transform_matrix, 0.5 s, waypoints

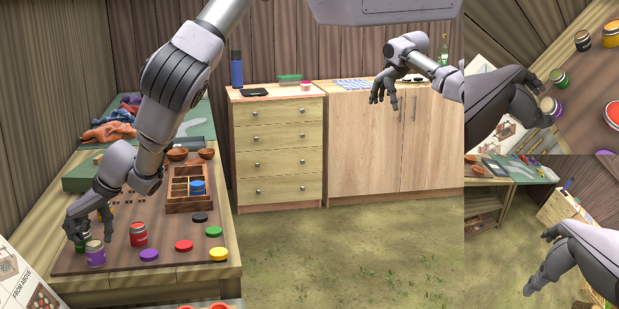R 430 -330 245, 0 0 -100, 100 0 0, 96, tips 15 -12 123, 26 105 124, 5 106 125, -16 106 122, -40 102 103. L 194 630 83, 0 0 -100, -48 -88 0, 55, tips 15 -12 124, 24 -81 125, 5 -82 125, -11 -40 66, -27 -37 59. Base. Camera -873 622 600, 90 -29 -31, -32 -95 -5
right matrix: 0.003 1.000 0.002 0.430 1.000 -0.003 -0.003 -0.330 -0.003 0.002 -1.000 0.245; gripper: 0.096; thumb: 0.015 -0.012 0.123; index: 0.026 0.105 0.124; middle: 0.005 0.106 0.125; ring: -0.016 0.106 0.122; little: -0.040 0.102 0.103
left matrix: 0.880 -0.475 -0.004 0.194 -0.476 -0.880 -0.001 0.630 -0.003 0.003 -1.000 0.083; gripper: 0.055; thumb: 0.015 -0.012 0.124; index: 0.024 -0.081 0.125; middle: 0.005 -0.082 0.125; ring: -0.011 -0.040 0.066; little: -0.027 -0.037 0.059
base: 0.000 0.000 0.000

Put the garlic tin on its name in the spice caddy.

right matrix: 0.003 1.000 0.002 0.430 1.000 -0.003 -0.002 -0.330 -0.002 0.002 -1.000 0.245
left matrix: 0.880 -0.475 -0.004 0.194 -0.475 -0.880 0.000 0.630 -0.004 0.002 -1.000 0.061; gripper: 0.040; thumb: 0.015 -0.021 0.124; index: 0.023 -0.073 0.125; middle: 0.005 -0.073 0.125; ring: -0.012 -0.040 0.065; little: -0.027 -0.038 0.059
